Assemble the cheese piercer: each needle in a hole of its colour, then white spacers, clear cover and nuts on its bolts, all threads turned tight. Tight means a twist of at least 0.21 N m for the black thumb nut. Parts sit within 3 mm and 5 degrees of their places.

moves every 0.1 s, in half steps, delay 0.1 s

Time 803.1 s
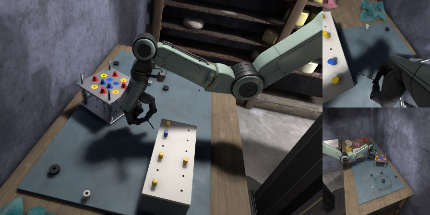C541 R503637390551586505420550468000t522541629i525567631m508553578r487551569e580592396

R516498525512534493500
R515500524514534495500
R515500524514532495500
R514500525512532496500
R514500525513534498500
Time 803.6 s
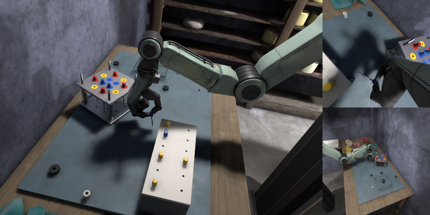C541 R508637397556583497417556502000t522541629i525567631m508553578r487551569e583594396

R515500526513534498500
R513498528514534499500
R512498526513534500500
R512500526513534500500
R513500528514534502500
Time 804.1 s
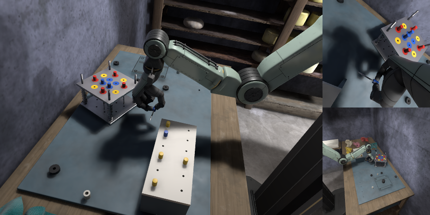C541 R512637404554583488424554536000t522541629i525567631m508553578r487551569e587596397

R512500529514532502500
R512500529514532502500
R512500529514534505500
R512500529514534505500
R512498529514532505500
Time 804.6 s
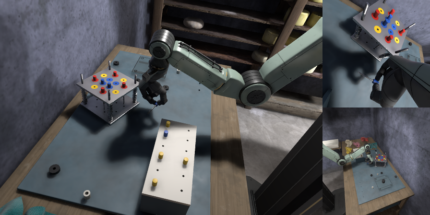C541 R514637412546587482440545566000t522541629i525567631m508553578r487551569e590599397

R512498529515532506500
R513500528515532506500
R513500528513532508500
R512502529514532509500
R512502529514532509500
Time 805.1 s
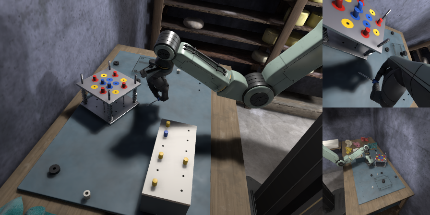C541 R517637420533592481461532587000t522541629i525567631m508553578r487551569e594601397

R513502528514532509500
R515502526516532511500t501504498i500497499
R514504525516532511500
R514508522516532511500
R513510520516530511500
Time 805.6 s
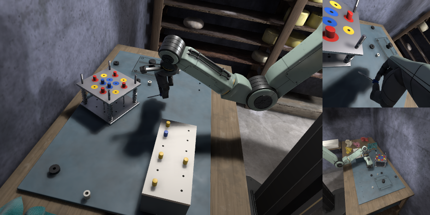C541 R520638428518597486489516598000t522541628i524568631m508553578r487551569e598603397

R512514519515530514500
R512518516515530514500
R511526512515528514500
R508530507514524512500
R505532504508516507500
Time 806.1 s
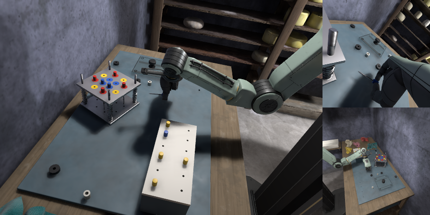C541 R523643433502600497516502599000t522542628i524568631m508553578r487551569e603606395

R501528502502506503500
R500524500
R500522500
hold
R500504500
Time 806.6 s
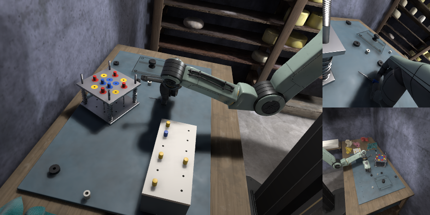C541 R523651433500600500520500598000t522542628i524568631m508553578r487551569e605606395

hold
hold
Rt501503499
Rt500501500i500499500
Rt500499500i500501500
hold
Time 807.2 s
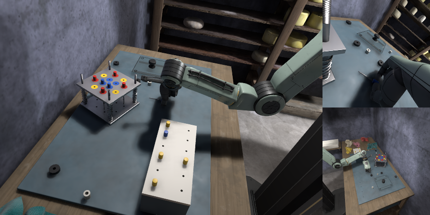C541 R523651433500600500520500598001t522541629i524568632m508553578r487551569e605606395

Rt500499500
Rt500499500i500501500
Rt500497500i499503500
Rt500493500i499509499m500499503r500499503
Rt500495500i499507499m500499507r500499506
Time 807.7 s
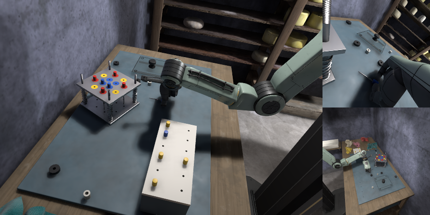C541 R523651433500600500520500598005t522538629i524571631m508553578r487551569e605606395

Rt500498500m500500507r500499507
Rt500501500m500500507r500499506
Rr500499505
Rm500500503
hold
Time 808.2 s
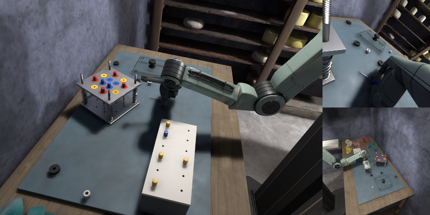C541 R523651433500600500520500598010t522535629i523577631m508552588r487548579e605606395

R500498500
hold
R500498500
R500488500
R500476500
R500468500
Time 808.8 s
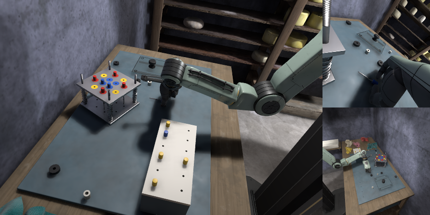C541 R523649433500600500520500598010t522535629i523577631m508552589r487548579e605606395

R500466500
R500468500
R500474500
R500486500
hold
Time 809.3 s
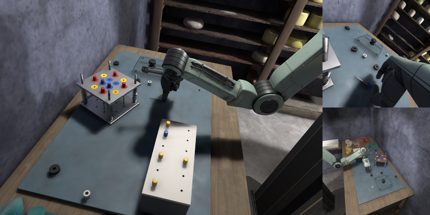C541 R523641433500600500520500598010t522535629i523577631m508552589r487548579e604606395

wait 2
Rt501497505i499505507
Rt501484516i497519517
Rt500469520i497536518
Rt500462513i498535509
Rt499471503i500525499
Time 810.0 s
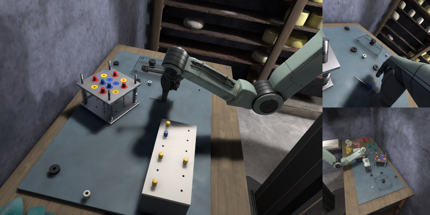C541 R523640433500600500520500598039t523518645i520600649m508553589r487548579e603606395

Rt497485498
Rt497493498
Ri500501500
hold
hold
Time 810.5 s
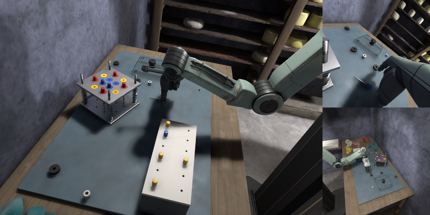C541 R523640433500600500520500598082t520487648i520626648m508553589r487548579e603606395

R500494500495492496500t500501501i500493502
R499490498488484491500t500505501i500490501
R500492497483476490500t500508501i500490501
R502496496480472490500t500510501i500491500
R501498494479470488500t500509500i500491500
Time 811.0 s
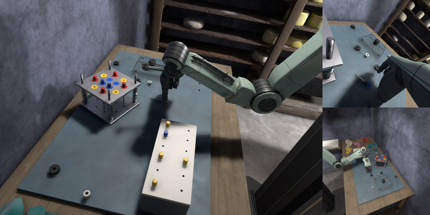C541 R523639432506600492509507599073t519491648i520615650m508553589r487548579e603605396

R500498493480470490500t500506500i500490500
R501498492481470492500t500504498i500490500
R503498490480468493500t500504499i500490500
R503498490481468494500t500507500i500490500
R504498492482468496500t500509500i500490500
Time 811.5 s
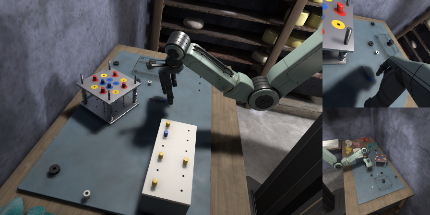C541 R524639430520595477481527595054t520503649i520599650m508553589r487548579e602605400

R504496489483466498500t500510500i500489500
R504496489483466498500t500511500i500489500
R503494490484466499500t500511500i501489500
R504492492486466501500t500511500i500495500
R504492492484466502500t500511500i500496500
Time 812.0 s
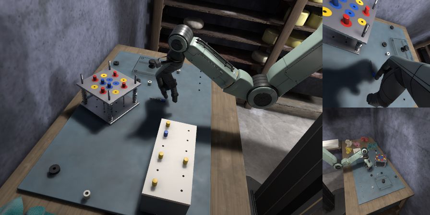C541 R526637426532590471454542578030t520518649i520582650m508553589r487548579e602605402

R504492492484466502500t500511500
R505488494488466504500t500501500i500497500
R505488494488466507500t500503499i501494499m500500498r500500498
R504488495488464507500t500503500i500501500m499500500r500500501
R505486496488464507500t500502500i500501500m500500501r500500501
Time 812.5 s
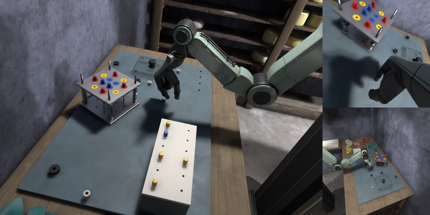C541 R527634424539588471430548552016t520529649i521576650m508553589r487548579e603605405

R503484498489466508500t500505499i500498499m500500499r500500499
R503484500490466510500t500502500i500501500m500500501r500500501
R503484500491466512500m500500501r500500501
R504484499491466512500m500500501r500500501
R503484500494466512500
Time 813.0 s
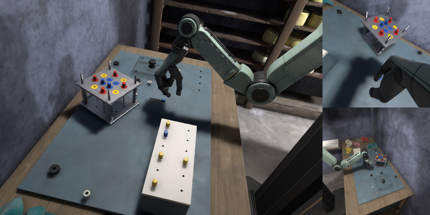C541 R528630424540588477413545520012t520534649i521577650m508553590r487548580e604605407

R501482502495466514500
R501482504494466515500
R501482504494466515500
R501482504495468516500
R501482504496468518500
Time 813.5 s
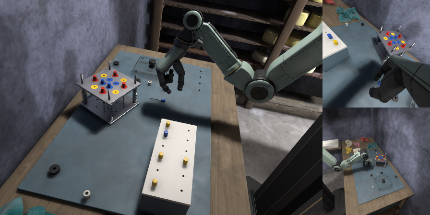C541 R528625425535593484406533487012t520533649i521577650m508553590r487548580e605604410

R499480506497468520500
R499478506497468520500
R499480506500468520500
R499480508500470520500
R498478507498470521500
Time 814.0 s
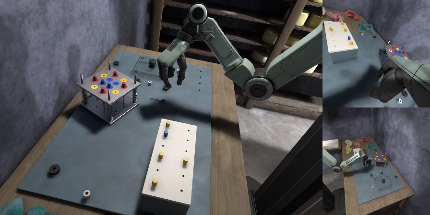C541 R528620427520598492411515457012t520533649i521577650m508553590r487548580e605604413

R498476507500470523500
R496476508502472523500
R496476508502472523500
R498476507504472525500
R498476507504474525500
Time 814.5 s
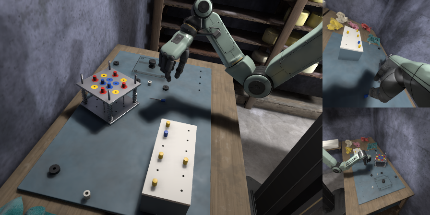C541 R526614429500600496425497434012t520534649i521577650m508553590r487548580e606603416

R499474506502474526500
R498474504503474528500
R498474507506474528500
R498474507506476528500
R499474506506476528500
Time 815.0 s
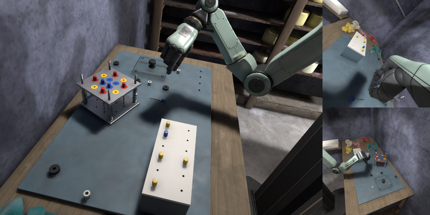C541 R524606431475597497448483416012t520534649i521577650m508553590r487548580e607603419

R501474504506478528500
R501474504506478528500
R502476503509478528500
R502476503510480530500
R502478503508480531500
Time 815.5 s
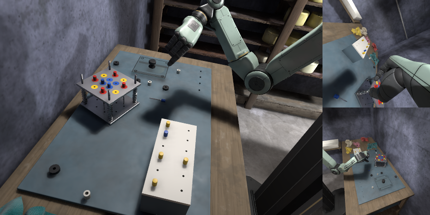C541 R523598432450586495473478406012t520534649i521577650m508553590r487548580e609603421

R504480505508480531500
R505482504508482531500
R505486504508482531500
R505490504510482530500
R504496502510484530500
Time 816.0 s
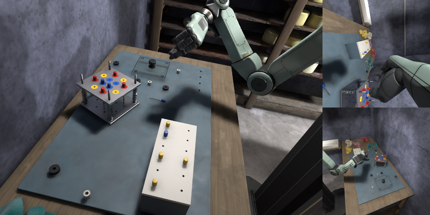C541 R523592433427568490497482402012t520534649i521577650m508553590r487548580e613605421

R504506502509488528500
R503526500505492516500
R500550500
R498578501
R499596498500500500500
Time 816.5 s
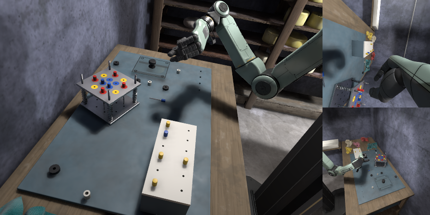C541 R524597433416553485510489401012t520534649i521577650m508553590r487548580e618607418

R502592499
R502578499
R502558499
R502544499
R502540499
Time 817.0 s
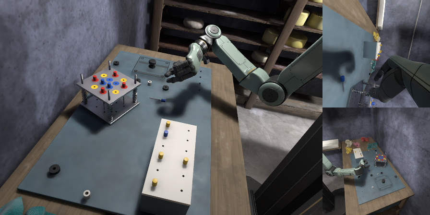C541 R524619433416553485510488401012t520534649i521577650m508553590r487548580e623610413

R502540499
R500526500
hold
hold
hold
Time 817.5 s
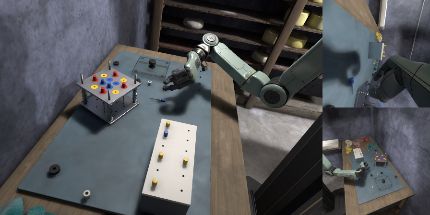C541 R524627433416553485510489401012t520534649i521577650m508553590r487548580e624610411

R500516500
R498534501500498500500
R497544502500496500500
R497546502500496500500
R498548501500496500500
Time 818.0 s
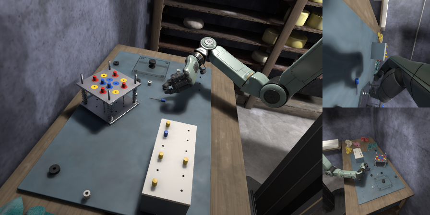C541 R523633433417553484512489401012t520534649i521577650m508553590r487548580e624610412

R498546501
R498540501502498499500
R498534501
R500526500
R500520500500500500500
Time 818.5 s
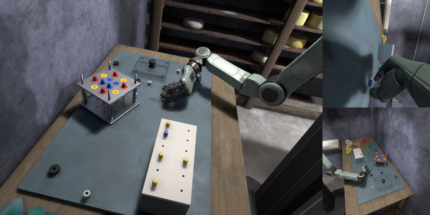C541 R523645433417553482514489402012t520534649i521577650m508553590r487548580e623609413

hold
R500506500t502500500
Rt503500500
Rt504500500
Rt504501500i500499500
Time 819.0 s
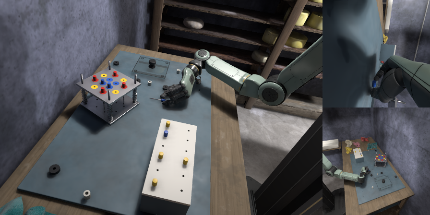C541 R523648434417552482514489402011t516535648i521577650m508553590r487548580e623609413

Rt503504500i500496500
Rt503504501i500496500
Ri500496500
Rt503505500i500496500
Rt503507500i500495500
Rt503507500i500495500
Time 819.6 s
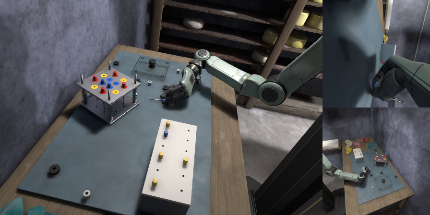C541 R523648434417553482514489402007t516537649i521572650m508553590r487548580e623609413

Rt504507500i501495500
Rt503508500i501494500
Rt503505499i500497499
Rt503508497i501493497m500500498r500500498
Rt504512496i502490496m500499496r500500496
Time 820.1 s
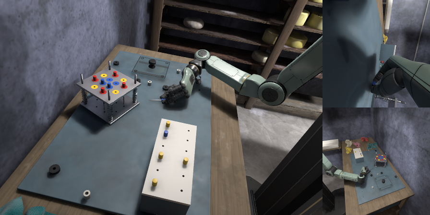C541 R523648434417553482514489402000t516541650i521569651m508553590r487548580e623609413

R499500498
R500486500t503510497i502489497m500500496r500500496
R500468500m500500496r500500497
R497458500498504497500t502507498i501492498m500500496r500500497
R496456498494508495500t502505499i501495498m500500496r500501497
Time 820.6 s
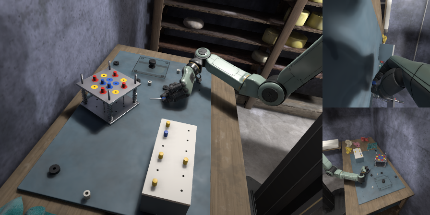C541 R523644434417553482514489402000t517542649i522568651m508552584r487548574e623610413

R488456497486514491500m500501497
R480456497479520488500m500501499r500501499
R475456496476524485500i500495499m500500501
R472456496475524484500t501507498i500494498
R468458497476524485500r500500501
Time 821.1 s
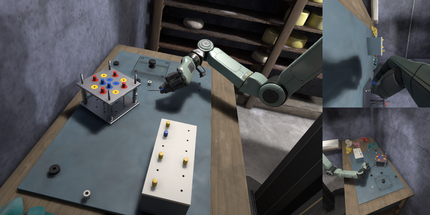C541 R519632433421560486497474403000t518542649i522569651m508553580r487550571e623610412

R466460498476526485500i501494498
R465462496476526485500
R465462496476524485500t501508498i501493498m500500499r500501499
R462462496476524485500t501509498i501492498m500501498r500501498
R460464497476526485500t501508498i501493498
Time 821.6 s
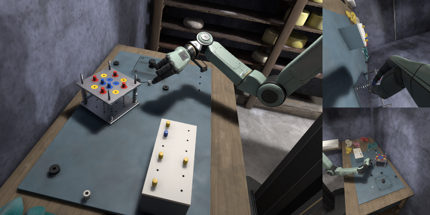C541 R510621432428569490469456416000t517542649i522569650m508553581r487550572e620609412

R462466496476526485500t501507498
R463468498476524485500
R460468497476524485500t502509498i501492498
R459470498478526484500t502508498i501493498m500500499r500500499
R459470498478526484500t502509498i501492498
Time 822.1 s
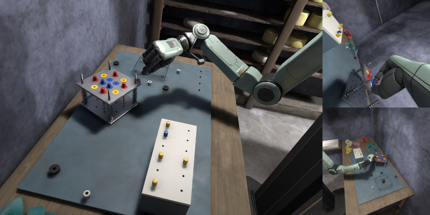C541 R499612431438577489444446438000t517542649i522568651m508554579r487551570e615608412

R459470498476524485500i502491497m500500498r500501499
R460472497476524485500t502510497i502490496r500501498
R460474497478526484500t502511497m500500498
R460476497478526484500
R460476497476526485500i501490497
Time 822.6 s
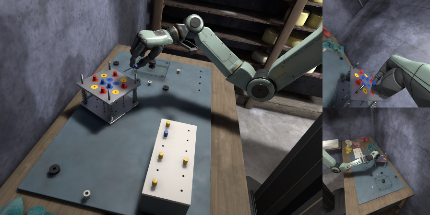C541 R488605431448584485423446466000t517542649i522568650m508554577r487552568e608605413

R462478499476526485500
R462480499476524485500
R462484499478524484500
R463484498478526484500
R464486499478526484500
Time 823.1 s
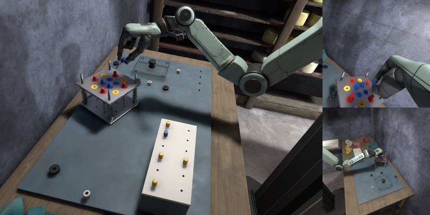C541 R477599430457587476411455498000t517542649i522568650m508554576r487552568e598600414

R466490498476524485500
R467494500476526485500t502510497i502491497
R470500500478526484500t502509498i501492498
R474504499478524484500t502510497i501491497
R477508500479524486500t502509497i501491497
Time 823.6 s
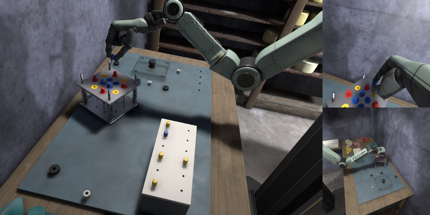C541 R468597429464587466408473528000t517542649i522568650m508554576r487552568e589595414

R484518499482522486500t502508498i501492498
R492522499484516489500t502507498i501494498m500500501r500500501
R497516500491508494500t502506499i501495499m500500503r500499502
Ri501495498m500499504r500499503
Rr500499503
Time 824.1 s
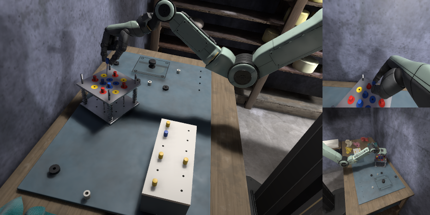C541 R464601428468585458412490547000t517542649i522568651m508554577r487551569e585592414

Rm500500502
hold
hold
R504500499
R510500497
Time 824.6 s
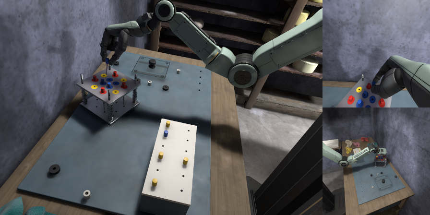C541 R464601428467585458412489547000t517542649i522569650m508553581r487550572e585592414

R514500495
R514498495
hold
hold
hold
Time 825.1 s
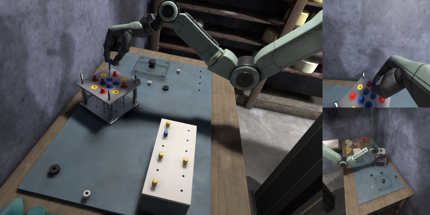C541 R467601427467585458412489547000t517542649i522569650m508553581r487550572e587594413

R498500504496512498500
R498500507492522496500
R498500504491526494500
R496500505488528494500
R496500505488526494500
